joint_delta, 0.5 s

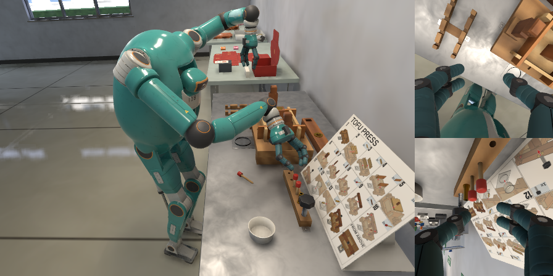R joints 60 27 -54 86 8 -102 5, 593 -184 869, 57 -50 -66, 67 74 1, 36, tips 0 -27 146, 12 26 147, -12 26 146. L joints 56 96 -25 129 -70 99 8, 310 330 1068, 1 0 -100, 71 -70 0, 56, tips 0 37 146, 12 -36 147, -12 -36 146. Torso joints 482. Base. Camera 578 -969 1418, -32 80 -51, 94 35 -5

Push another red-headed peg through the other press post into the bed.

R473480481454473544525499t500501499i500500499m500501500 L500500500500500500500501t500501500i500500500m500500500
